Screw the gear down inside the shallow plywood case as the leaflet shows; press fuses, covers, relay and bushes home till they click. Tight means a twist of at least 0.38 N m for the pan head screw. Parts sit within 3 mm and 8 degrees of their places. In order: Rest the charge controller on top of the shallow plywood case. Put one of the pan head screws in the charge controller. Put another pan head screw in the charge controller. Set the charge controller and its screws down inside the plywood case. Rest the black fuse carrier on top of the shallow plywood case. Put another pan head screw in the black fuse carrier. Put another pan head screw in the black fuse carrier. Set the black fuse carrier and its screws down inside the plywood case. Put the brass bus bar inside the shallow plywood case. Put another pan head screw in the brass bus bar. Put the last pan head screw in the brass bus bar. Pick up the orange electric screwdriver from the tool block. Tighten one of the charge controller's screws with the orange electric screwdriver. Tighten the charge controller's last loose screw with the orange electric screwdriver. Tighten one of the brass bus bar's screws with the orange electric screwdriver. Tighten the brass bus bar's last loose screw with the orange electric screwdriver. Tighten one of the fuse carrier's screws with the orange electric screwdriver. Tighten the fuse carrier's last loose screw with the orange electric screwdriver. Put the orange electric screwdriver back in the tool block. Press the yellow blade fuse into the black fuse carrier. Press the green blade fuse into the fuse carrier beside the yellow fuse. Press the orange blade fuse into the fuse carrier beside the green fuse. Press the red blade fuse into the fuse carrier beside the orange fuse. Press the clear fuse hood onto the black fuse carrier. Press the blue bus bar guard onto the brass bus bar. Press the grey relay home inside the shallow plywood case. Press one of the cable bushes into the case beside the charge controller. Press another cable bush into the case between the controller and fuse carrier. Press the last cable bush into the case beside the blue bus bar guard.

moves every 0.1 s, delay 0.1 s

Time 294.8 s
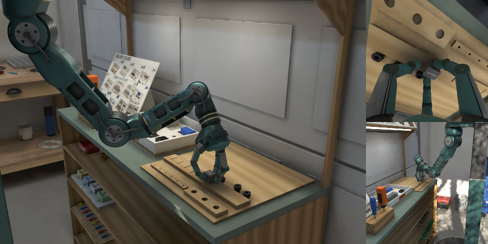C519 R521629494500600500444500583032t500476652i521512652m479512652e450595503

Rt500504500i496498500m504498500
Rt500504500i501500500m499500500
Rt500504500
Rt500504501
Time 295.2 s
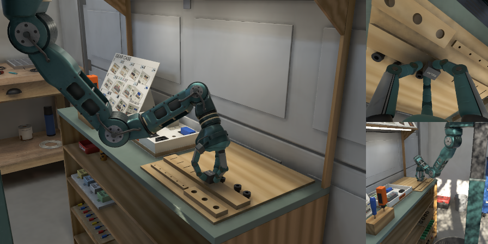C519 R521628494500600500444500583027t500481652i520512653m479512653e450595503

Rt500504500
Rt500505500
Rt500506500
Rt500505500
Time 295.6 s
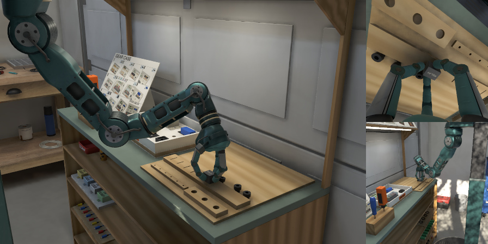C519 R521629494500600500444500583025t500487652i521512652m479512652e450595503

Rt500505500
Rt500506500
Rt500503499i496498499m504498499
R500499500t500508495i489494495m511494495
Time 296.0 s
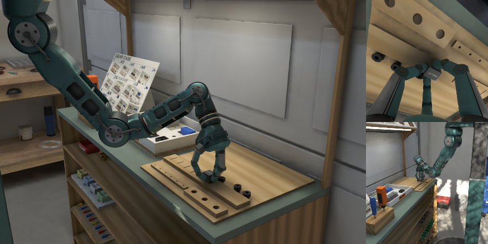C519 R521628493500600500444501583021t500492653i521512652m479512652e450595503

R499495501t500512491i483490491m517490491e501496500
R500488501t500513491i482490490m518490490e500489500
R500480500t500511493i483490491m517490491e501481500
R500475500t500507496e501477500
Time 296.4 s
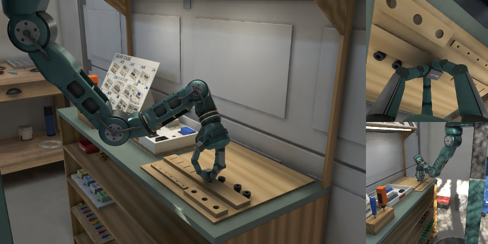C519 R521625494500600500444500583014t500497649i518511651m481511651e450591503

R500472500t500506497i483490491m517490491e502476500
R500474500e502477500
R500478500e501479500
R500481500e500480499
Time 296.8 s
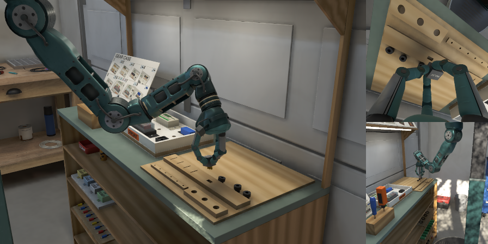C519 R521613494500600500444500583014t500497649i518511651m481511651e451581504

R500480500t500506497i482490491e500480500
R499480500i482491491m518491491e500480500
R500484500i482491491m518491491e499481499
R500492500m518491491e498486499
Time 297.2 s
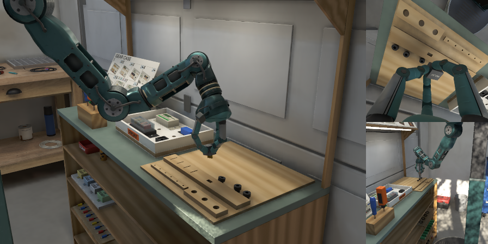C519 R521605494500600500444500583014t500497650i518511651m481511651e451572504

Rt500505497i482491490m518491491
Ri482491490m518491491
Ri482491490m518491490
Ri481491490m518491490
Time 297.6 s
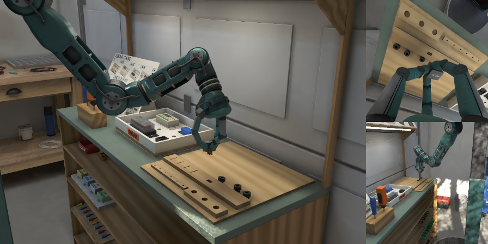C519 R521604494500600500444500583014t500497650i518511651m481511651e450571503

Ri481491490m519491490
R499497507i481491490m519491490
R498493517i481491490m519491491
R496494530501500500500t500504498i481491490m519491491
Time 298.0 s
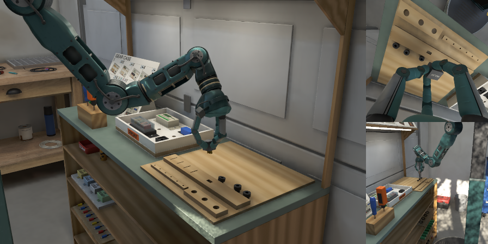C519 R521603497500600500444500583014t500497650i518510651m481511651e450571505

R493498542501500501500i481491490m519491490
R489503550i481491490m519491490
R487506553501501501500i481491490m519491490
R483508553i481491490m519491490
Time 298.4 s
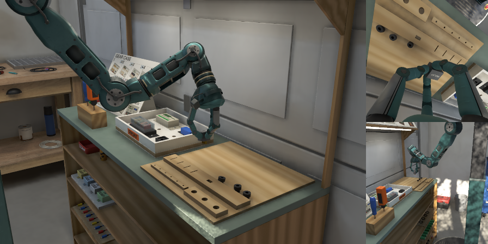C519 R517604517499600501445499583014t500497650i518510651m481511651e449570514

R481508552i481491490m519491490
R478510550501500501500i481492490m519492490
R476511549t500504498i480492490m520492490
R473512548i480492489m520492489
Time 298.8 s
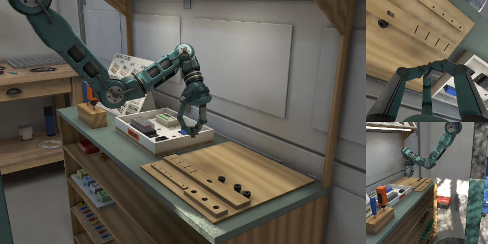C519 R507608539499600501445498584014t500497650i518510651m481511651e444571523

R471512546502500501500i480492489m520492489
R468513544502501501500t500503498i480492489m520492489
R467514542i480492489m520492489
R467514538i480492489m520492489
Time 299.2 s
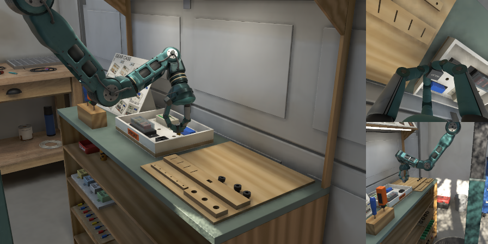C519 R494614559498600503446497584014t500496650i518510651m482511651e437572530

R469513533501500501500i480492490m519492490
R474513525i480492490m520492490
R482511516i480492490m520492490
R490507508501500500500i480492490m520492490
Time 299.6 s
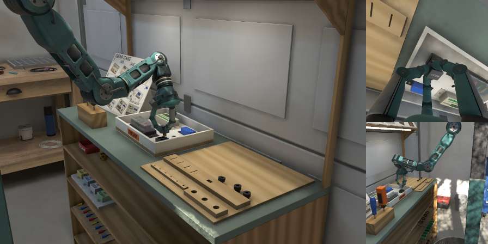C519 R483619570498600503446496584014t500496650i518510651m482511651e432573534

R496503503i480492489m520492489
Ri480492489m520492489
Ri480492489m520492489
Ri480492489m520492489
R501501499502500501500i480492489m520492489
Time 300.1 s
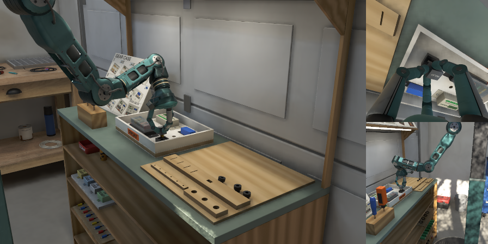C519 R482620571498600504446496584014t500496650i518510651m482511651e431573534

R502503497504500502500i480492489m520492489
R502504497504500502500i479492489m520493489
R501504498503500501500i479492489m520493489
R500504499i479492489m520493490
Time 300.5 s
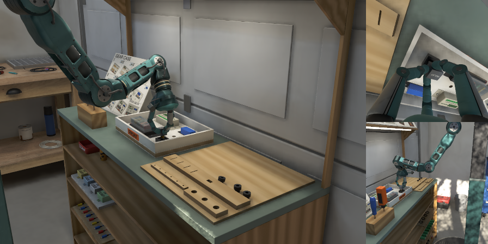C519 R482621570496600509446490584014t500496650i518510651m482511651e431574532

R500503500i479492489m521493490
R500502500501500501500i479492489m521493490
R499501500i479492489m521493489
R499501499503500502500i479492489m521493489
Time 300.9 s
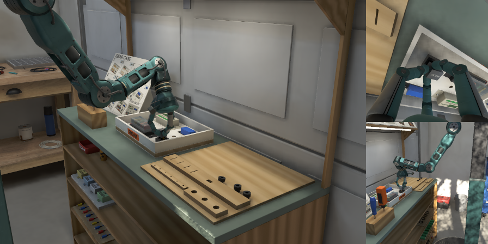C519 R482623570495599510446489584014t500496650i518510651m481511651e431574531

R501501499505500504500i479492489m521493489
R502502498507500505500i479492489m521493489
R502502498507500504500i479492489m521493489
R501502498505500503500i479492489m521493489
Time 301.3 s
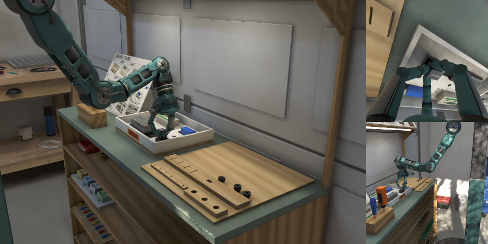C519 R482623570489598518447479582014t500496650i518510651m481511651e432575529

R501502498t500503499i479492489m521493489
Ri479492488m521493489
Ri479492489m521493489
Ri479492488m521493488
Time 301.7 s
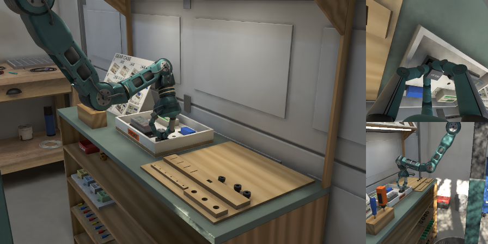C519 R483624569488597521448476582014t500496650i518510651m481511651e432575528

Ri479492488m521492488
Ri481492489m519493490
Rt500501499i491497496m509497496
Rt500499500i500500501m500500501
